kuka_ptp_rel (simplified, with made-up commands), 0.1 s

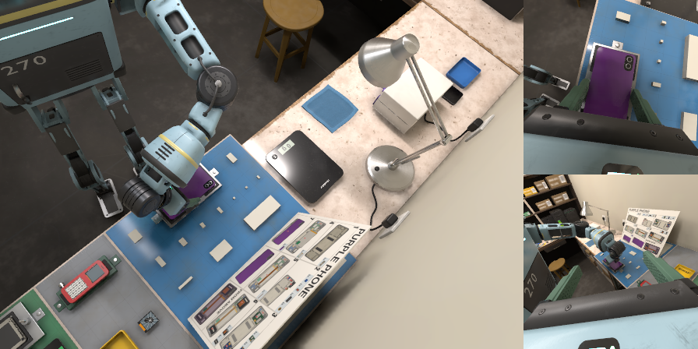R joints 37 52 15 128 -64 75 -23, 376 -241 396, 29 92 -27, 95 -31 -2, 110. L joints 88 15 -97 81 -111 111 173, 451 159 37, -14 56 -81, 97 24 1, 75. Torso joints 478. Base. Camera 810 57 1027, -28 29 -91, 50 86 12

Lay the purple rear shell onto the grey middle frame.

L: PTP_REL {A1 0.02, A2 -0.05, A3 -0.01, A4 -0.06, A5 0.03, A6 0.06, A7 -0.03}
L: GRIP(89.6)
